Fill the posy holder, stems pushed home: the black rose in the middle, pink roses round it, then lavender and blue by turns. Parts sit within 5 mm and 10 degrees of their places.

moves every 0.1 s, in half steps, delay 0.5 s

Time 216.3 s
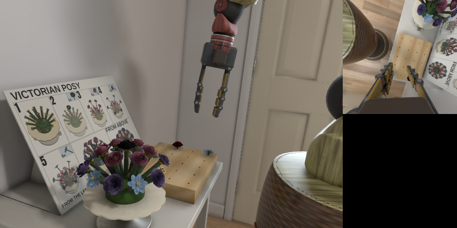C515 R532548448490599488401491509042e599416403

R506538507497504497500
R502516502500502498500
R502504498
R502500500
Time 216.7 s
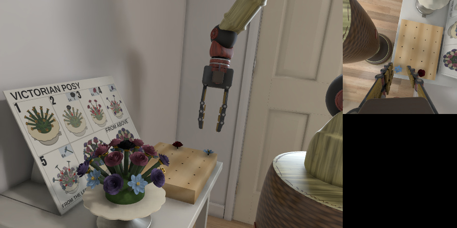C515 R537566461493597477402497518042e586422423

hold
hold
hold
hold
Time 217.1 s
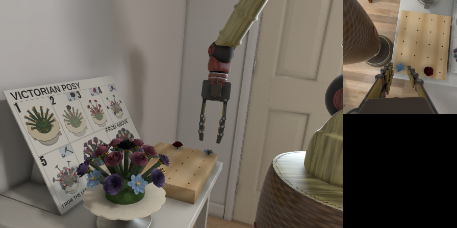C515 R538573463494596474402500520042e582425428

hold
hold
R501498494
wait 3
R502512498
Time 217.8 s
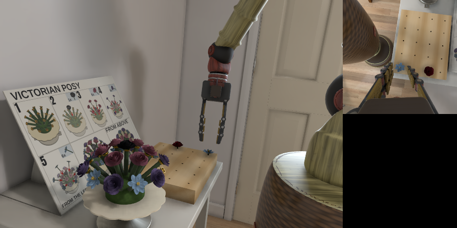C515 R539573464494597475402500520042e582425428

R501528496e480510521
R501538496e477514528
R502534498e481516525
R503524497e487514517
